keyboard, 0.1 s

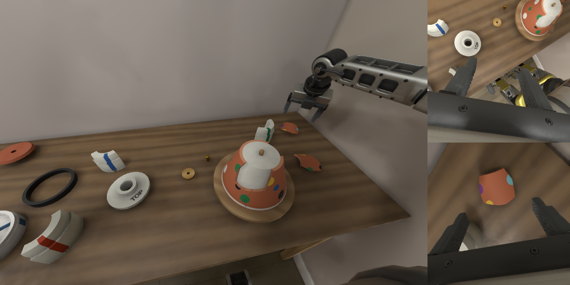R 338 326 495, 11 96 27, 89 3 -46, 94. L -256 31 92, 37 85 38, 84 -14 -53, 63. Base. Head -10 44. Camera 431, 0 69 72, 100 0 0

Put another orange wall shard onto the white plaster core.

R> a1 f14 w2 k2 j1 x7
